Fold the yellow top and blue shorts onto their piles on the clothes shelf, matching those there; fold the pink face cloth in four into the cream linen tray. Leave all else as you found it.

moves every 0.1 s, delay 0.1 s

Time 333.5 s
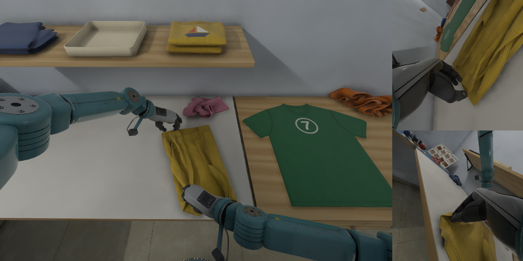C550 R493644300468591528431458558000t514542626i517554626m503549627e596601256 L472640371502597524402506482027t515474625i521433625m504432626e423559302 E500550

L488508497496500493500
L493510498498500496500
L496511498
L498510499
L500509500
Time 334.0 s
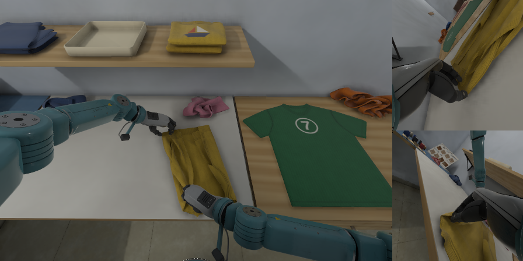C550 R493644300468591528431458558000t514542626i517554626m503549627e596601256 L468645369510597520403514481027t515474625i521433625m504432626e421566299 E500550

L500506500
hold
hold
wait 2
L500501500
L500503500
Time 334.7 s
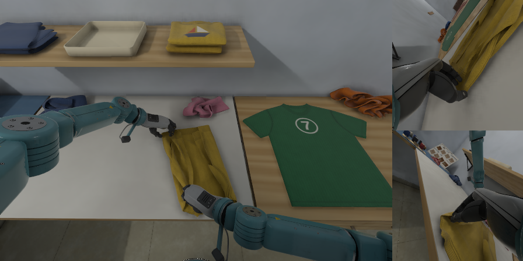C550 R493644300468591528431458558000t514542626i517554626m503549627e596601256 L468647369510597520403514481027t515474625i521433625m504432626e423568299 E500550

L501504500
L500504500
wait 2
L500503500
hold
L500503500500500499500
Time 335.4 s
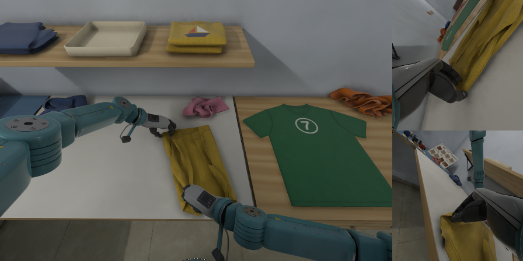C550 R493644300468591528431458558000t514542626i517554626m503549627e596601256 L468648369509598520403513481027t515474624i521433625m504432626e424569299 E500550

L500502499
hold
L500503500
hold
hold
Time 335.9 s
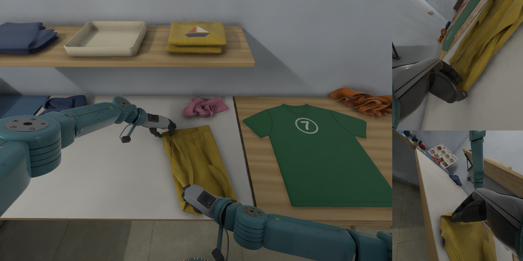C550 R493644300468591528431457558000t514542626i517554626m503549627e596601256 L468648369510597520403514481027t515474624i521433625m504432626e424569299 E500550

Lt500501500
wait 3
L500503500500500500500t500503500i500497500m500497499
L501503500499500502500t500504500
L501504500499500503500m500498500
L501504500500500503500
L501503500500501503500t500504501
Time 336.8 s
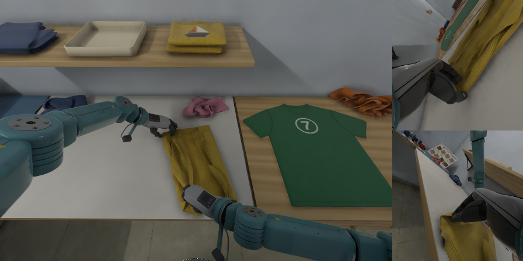C550 R493644300468591528431458558000t514542626i517554626m503549627e596601256 L468648369508598519402511481031t515476624i521430625m504430625e425568299 E500550

L501504500499501503500
L501504500499500502500
Lt500503501
L499503499
hold
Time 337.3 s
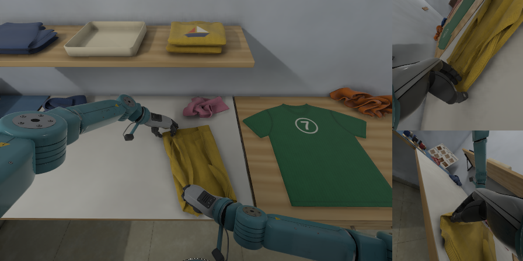C550 R493644300468591528431457558000t514542626i517554626m503549627e596601256 L469648370504598518402507481033t515477624i521430625m504430625e426567300 E500550

hold
hold
hold
L499504499i500499501
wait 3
Lt500495500i500507500m500505500
L500504500
Lt500494500i500507500m500505500
L501504499t500494500i500508499m500505500
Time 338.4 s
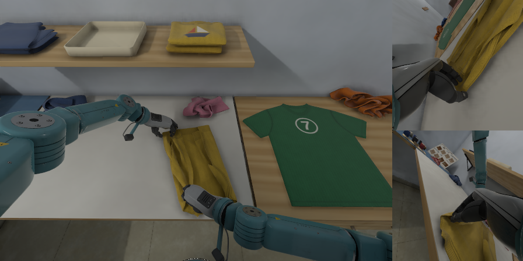C550 R493644300468591528431457558000t514542626i517554626m503549627e596601256 L469648370504598519402508481026t515475625i521434626m504434625e426567300 E500550

Lt500495500i500508499m500505500
L499504500t500495500i500507500m500505500
L499504500t500495500i500506500m500505500
L500504500t500495500i500507500m500505500
Lt500494500i500503499m500505500
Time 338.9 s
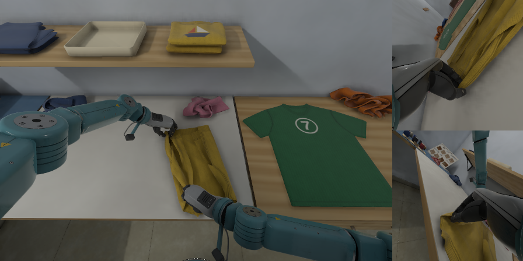C550 R493644300468591528431457558000t514542626i517554626m503549627e596601256 L470648370505598518402508481012t515468625i521442626m504440625e427568300 E500550

L500504500t500494500m500506500
Lt500494500m500506500
L500504499t500493500m500506500
L500504499t500492499m500506499
Lm500503499
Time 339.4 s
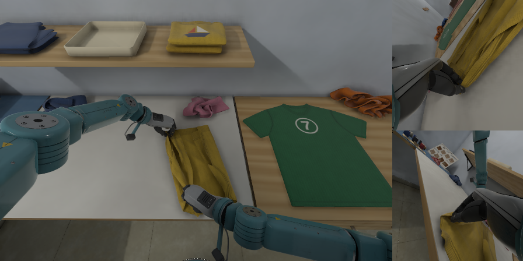C550 R493644300468591528431458558000t514542626i517554626m503549627e596601256 L471648370504598518402508481000t515461625i521445625m504448626e428568300 E500550

Lt501488496i500506498m501505497
Lt502481493i499510497m501507496
Lt502476490i499514495m501509495
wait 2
L501499500501500501500
L501496500502500503500
L502493501504500504500
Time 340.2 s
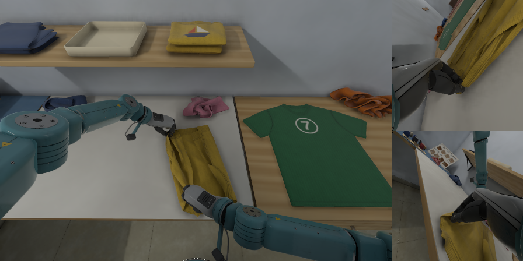C550 R493644300468591528431458558000t514542626i517554626m503549627e596601256 L471647370504598519402507481000t515459625i521447625m504450626e427567300 E500550

L502490501504500503500
L502489500504500502500
L501491500503499502500
L501494500
hold
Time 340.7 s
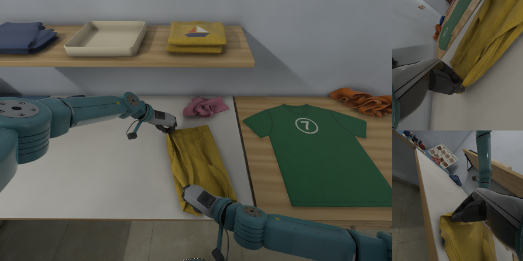C550 R493644300468591528431457558000t514542626i517554626m503549627e596601256 L471643370499597525402504481000t515459625i521446626m504450626e422560301 E500550

hold
hold
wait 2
L502499500501500501500
L504497500501500502500
L506495501501501504500
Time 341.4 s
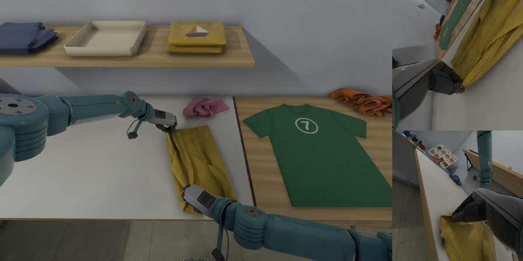C550 R493644300468591528431458558000t514542626i517554626m503549627e596601256 L472642370498597526402503481000t515459625i521446626m504450626e421559302 E500550

L508494501501501504500
L510494501501500505500
L510494501502500506500
L510495501502500507500
L510496501502500507500
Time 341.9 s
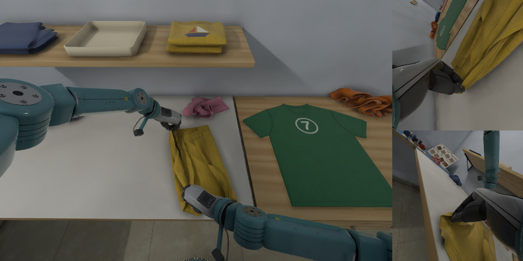C550 R493644300468591528431458558000t514542626i517554626m503549627e596601256 L476639371490595528402495481000t515459625i521446626m504450626e426553304 E500550

L510498501502500506500
L509500502502501506500e514496502
L509501502502501506500e515499502
L509502501501500506500e516498501
L509502501502500507500e518498502
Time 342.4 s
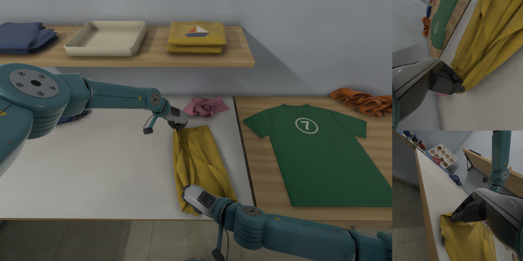C550 R493644300468591528431458558000t514542626i517554626m503549627e596601256 L480639372480593532403485482000t515459625i521446626m504450626e434549306 E500550

R500500500 L509504501502501507500
L508505501502501506500
L508506501502501506500
L507506501502500506500
L506506500501500505500e511507498
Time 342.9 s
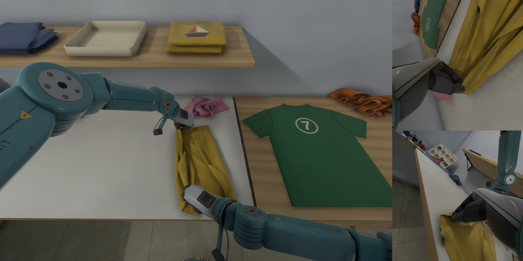C550 R493644300468591528431458558000t514542626i517554626m503549627e596601256 L484640372469589535405474482000t515459625i521446626m504450626e443549306 E500550

L504505500501500503500
L502504500501500502500
hold
L501501500500501501500
hold
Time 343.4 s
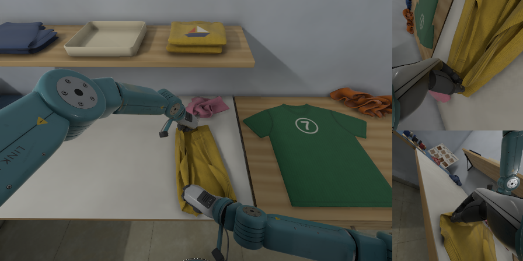C550 R493644300468591528431458558000t514542626i517554626m503549627e596601256 L486642372465586537407469482000t515459625i521446626m504450626e447551305 E500550

L500500500
hold
L499500500
L498502500500499500500
L498503500e496506499
L498504499
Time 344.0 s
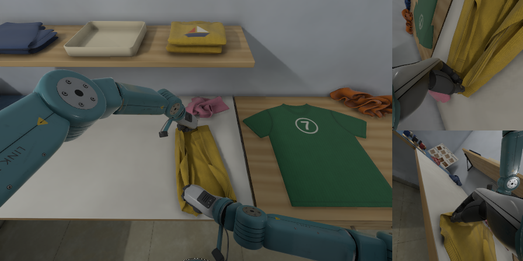C550 R493644300468591528431458558000t514542626i517554626m503549627e596601256 L486643373464586537407469482000t515459625i521446626m504450626e447551305 E500550

L497503500
L497503500500500499500
L498503500
hold
hold
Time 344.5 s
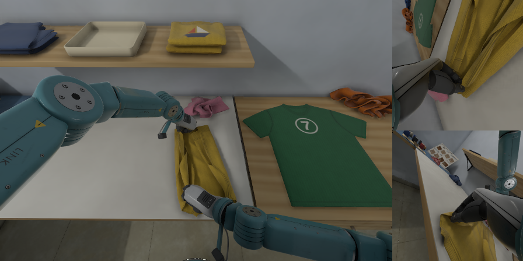C550 R493644300468591528431458558000t514542626i517554626m503549627e596601256 L484645372465586536407470482000t515459625i521446626m504450626e445554305 E500550

hold
hold
L502501501t502480492i499511495m500507496e500506500
L505501502t501492496i500502498m500498498e502509499
L508502502500500499500t501507499i500493500m500489500e504510498
L511501501500500498500t500512499i500490500m501487500e505509497
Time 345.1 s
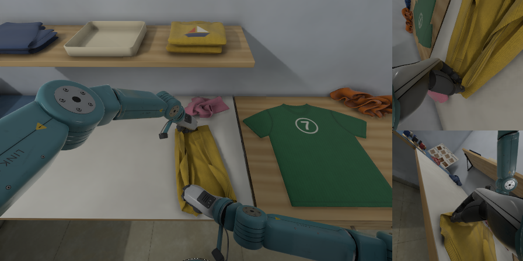C550 R493644300468591528431458558000t514542626i517554626m503549627e596601256 L486645373465586536407470482000t515459625i521445625m503448625e445556305 E500550

L513500502501500496500t500513500i500490500m501488500e503510497
L514500502501500494500t500508500i500494500m500495500e502510497
L514500502501500494500t500503500i500498500e501509498
L513500501501500494500e501506498
L511499501502500494500i500501500
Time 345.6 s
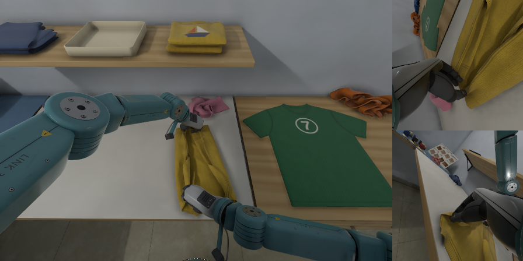C550 R493644300468591528431458558000t514542626i517554626m503549627e596601256 L493645374472589537404478481021t515471624i521435625m504435625e447560303 E500550

L509497500502500494500t500499500
L507493498501500495500
L507488498501500496500
L506485498501501496500
L504485497500500496500
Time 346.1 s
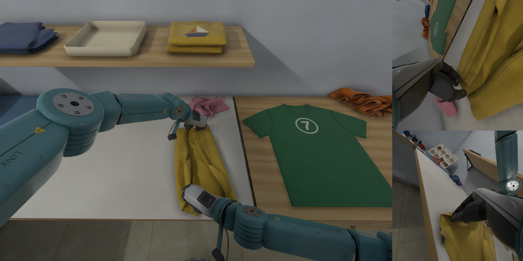C550 R493644300468591528431458558000t514542626i517554626m503549627e596601256 L498641373480590539403487481020t515471624i521436625m504436625e445559304 E500550

L501487497500500497500
L501490498500500498500
hold
hold
L500500499
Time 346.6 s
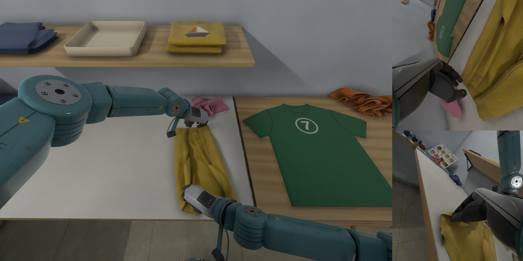C550 R493644300468591528431458558000t514542626i517554626m503549627e596601256 L499636372484590540402491481020t515470624i521436625m504436625e441553305 E500550

hold
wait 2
Rt503523492i503485494m501493496
R501500499499500500500t502508497i503495498m501503498
R502500499t500491499i503508499m501517501
R502501499t500488499i502515501m501514500
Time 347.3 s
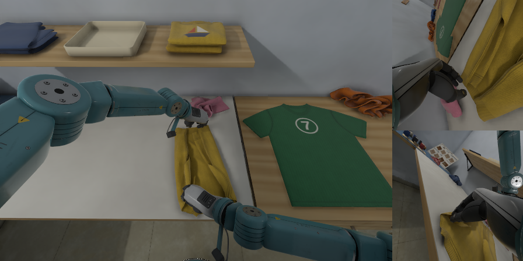C550 R493644300468591527431458558000t516542626i519555626m503550626e597601256 L499636372484590539402491481020t515470624i521436625m504436625e441553305 E500550

R502501499t499483498i501513499m500514499
R502501499t499489499i501506499m500506498
hold
Rt500499500m500501500
hold
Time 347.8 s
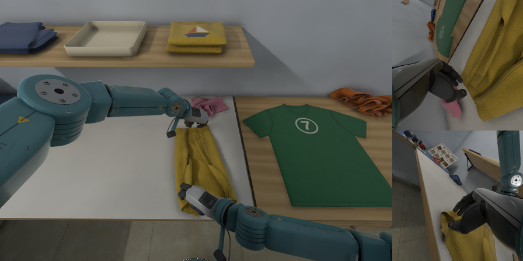C550 R494644299468591527431458559026t515526624i521567625m504567625e597600256 L499636372484590539402491481020t515470624i521436625m504436625e441553305 E500550

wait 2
R503498498t500496500i500504500m500504500 L496497497500499498500t500504500i500496500m500497500
R505497497501499501500t500494500i500506500m500506500 L492493494499499496500t500509500i500491500m500491500e481493501
R508495496501498501500 L486489490498498494500e471490500
R509494495501498501500 L483487486497497492500e467486499
R512493495502498502500 L481484482497496490500e463480497
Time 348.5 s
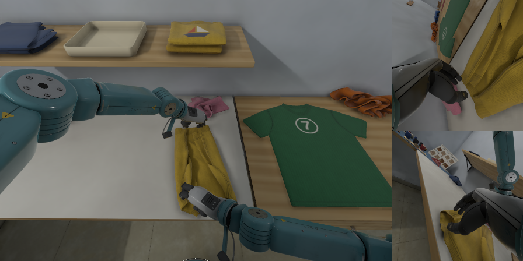C550 R496643299467590527430457558035t515522624i522572625m504572625e600599255 L497634370487591539402494480031t515476624i521430625m504430625e434550306 E500550

R515492495502498502500 L479485478496496489500e460483494
R518490496501498502500 L478487473495496487500e454492489
R519489497501497502500 L479491469494495486500e446511481
R519489498501497501500 L483495466495495487500e443536471
R519489499501498501500 L485498466497495488500e447548463
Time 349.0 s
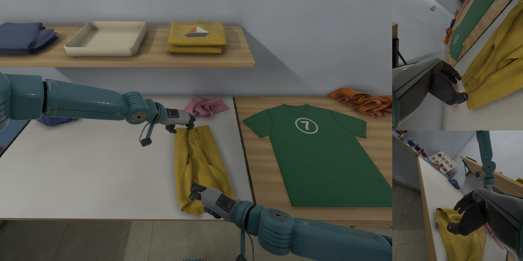C550 R504638296462588528430453553038t515520624i522573625m504574625e609593252 L486627357505595531405514472038t515479624i521427625m504427625e412546301 E500550

R519489498501498502500 L485499465498496489500e456549457
R520491498501498502500 L486501462497496489500e463545454
R521494499501498501500 L486502459497496489500e469541451
R522497499501498501500 L487502458497495488500e474535449
R522499499501498501500 L490501457497495488500e480530448
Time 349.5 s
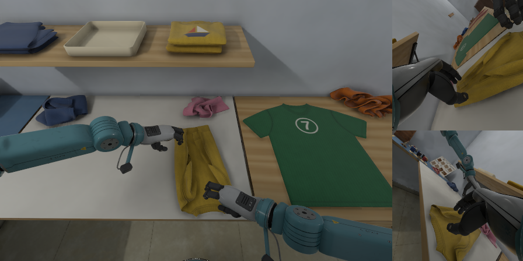C550 R514633295459587528429451550038t515520624i522573625m504574625e618585248 L480626340521594527412530464038t515479624i521427625m504427625e389569279 E500550

R522500499 L492502456497496488500e484525449
R522501500501499501500 L495503457498496489500e488522449
R522502500 L497503459498496490500e493520450
R523503500500499501500 L500505459499496493500e500522448
R523503499500499501500 L503509460501495495500e506524446
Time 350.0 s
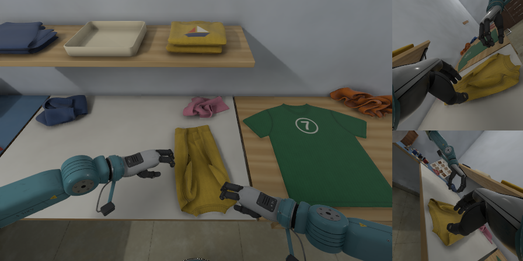C550 R525633295457586528428449547038t515520624i522573625m504574625e625578241 L475626318537589526423545455038t515479624i521427625m504427625e381582252 E500550

R522504499 L505514463501495497500e512524447
R519505500501499500500 L506516466501496498500e516521449
R517505501 L506516471501497498500e517516455
R514505500 L507514475501497498500
R512505500500500501500 L506512481501497499500
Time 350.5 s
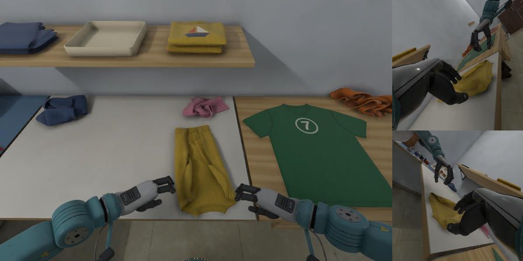C550 R537635295456585528428448545038t515520624i522573625m504574625e627575233 L478632298542586530431552450038t515479624i521427625m504427625e387593225 E500550

R509504500 L505509485
R505502500 L503506492500499500500
hold
hold
hold
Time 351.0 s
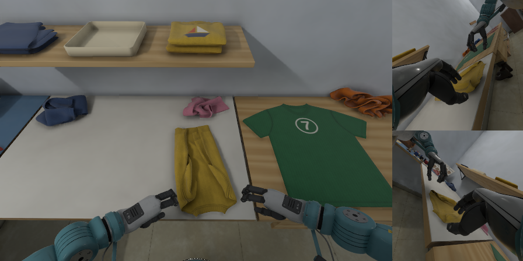C550 R541636295455585528428447545038t515520624i522573625m504574625e627575230 L480636291542585533433553448038t515479624i521427625m504427625e391595216 E500550

hold
L501499499501500499500e502501497
L502497499e503502496
L504495499501501498500e503502497
L505493500502501496500e502501498
L506491500504501495500e503501498
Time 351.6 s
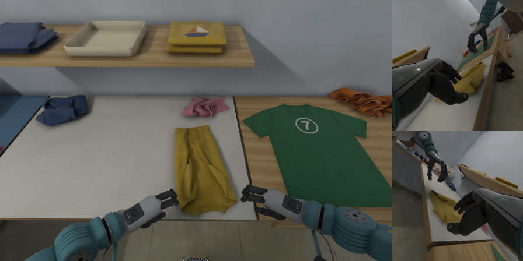C550 R541636295455585528428447545038t515520624i522573625m504574625e627575230 L481635291543584533433555449038t515479624i521427625m504427625e392596215 E500550

R500501500 L507489501505501495500e503502497
L508486502505500494500e504503497
L508484503506499493500e505503496
L506484504506498493500e505503495
L504483506507496493500e506503495
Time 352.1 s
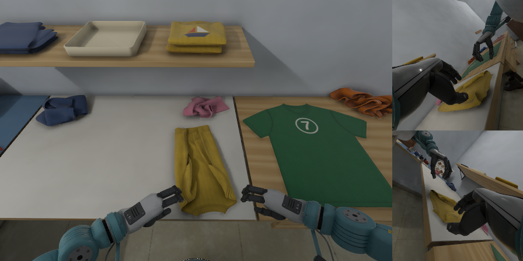C550 R541636295455585528428447545038t515520624i522573625m504574625e627575230 L484629292551577539438564454038t515479624i521427625m504427625e394597214 E500550

L502483508507494493500e506503495
L500484510506493494500e507503495
L497486511505491495500e507503495
L495489512505490496500
L493494512503489498500e508504493
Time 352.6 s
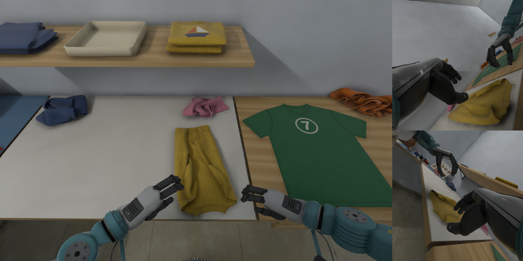C550 R541636295455585528428447545038t515520624i522573625m504574625e627575230 L485620297554565554452576456038t515479624i521427625m504427625e397598211 E500550

L491498511501489500500e512505490
L491502509499489502500e512504490
L491507508497489504500e510503492
L491511505495491504500e510503492
L493514501493493505500e509503492
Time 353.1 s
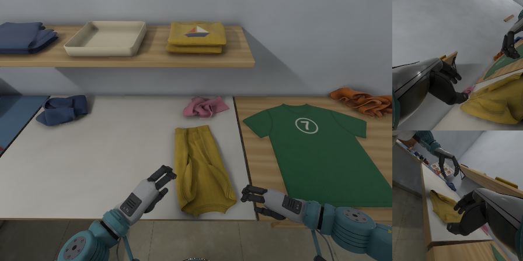C550 R541636295455585528428447545038t515520624i522573625m504574625e627575230 L480620303542565563461576448038t515479624i521427625m504427625e402600207 E500550

L496515498492495506500e508502493
L499516495491498506500e508502494
L501516491491501506500e508502493
L504515489492503506500e507501494
L506513488493504505500e507501495
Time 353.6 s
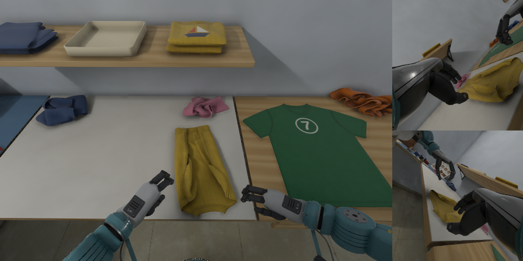C550 R541636295455585528428447545038t515520624i522573625m504574625e627575230 L478628301531577555458564435038t515479624i521427625m504427625e406601204 E500550

L508512487493505504500e507501495
L508510487493506503500e506501496
L509507488495507502500e505501497
L508505489496507501500e504500497
L507503490497506500500e503500497
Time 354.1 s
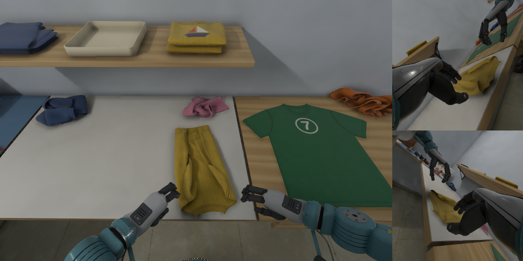C550 R541636295455585528428447545038t515520624i522573625m504574625e627575230 L482634294530585543448553433038t515479624i521427625m504427625e410602201 E500550

L506502492498505500500e502500498
L505501494498504500500e502501499
L504500496
L502500498500501500500
hold
